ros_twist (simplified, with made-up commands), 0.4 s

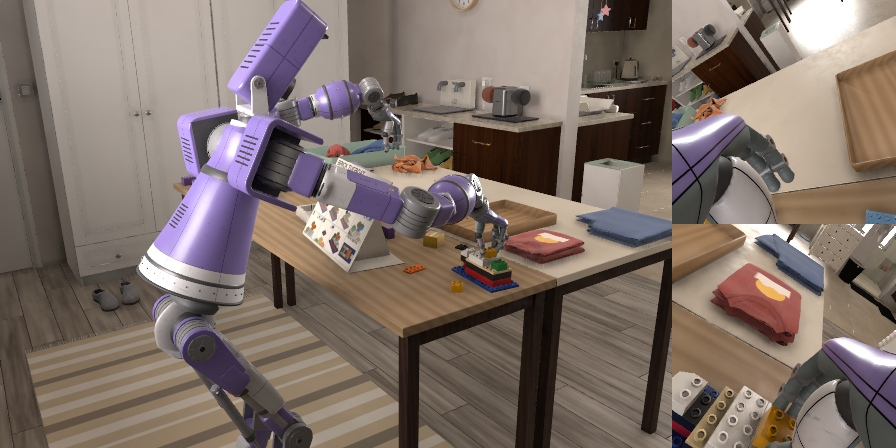R 681 -199 895, 0 3 -100, 99 -11 0, 26, tips 14 27 124, 23 68 125, 6 68 125, -10 43 56. L 701 289 1115, 0 0 -100, -91 -41 0, 43, tips 15 -17 124, 24 -75 125, 6 -75 125, -10 -40 66. Base. Camera -526 -1382 1498, 49 82 -30, 85 -52 -3

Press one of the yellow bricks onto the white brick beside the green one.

right_twist: {linear: {x: 0.000, y: 0.000, z: -0.008}, angular: {x: -0.01, y: 0.01, z: -0.01}}
right_gripper: {position: 0.011}
right_thumb: {thumb_x: 0.000, thumb_y: 0.000, thumb_z: 0.000}
right_index: {index_x: 0.000, index_y: 0.000, index_z: 0.000}
right_middle: {middle_x: 0.001, middle_y: 0.001, middle_z: 0.003}
right_ring: {ring_x: 0.000, ring_y: 0.000, ring_z: 0.000}
left_twist: {linear: {x: 0.000, y: 0.000, z: 0.000}, angular: {x: 0.00, y: 0.00, z: 0.00}}
left_gripper: {position: 0.043}
left_thumb: {thumb_x: 0.000, thumb_y: 0.000, thumb_z: 0.000}
left_index: {index_x: 0.000, index_y: 0.000, index_z: 0.000}
left_middle: {middle_x: 0.000, middle_y: 0.000, middle_z: 0.000}
left_ring: {ring_x: 0.000, ring_y: 0.000, ring_z: 0.000}
cmd_vel: {linear: {x: 0.000, y: 0.000}, angular: {z: 0.000}}
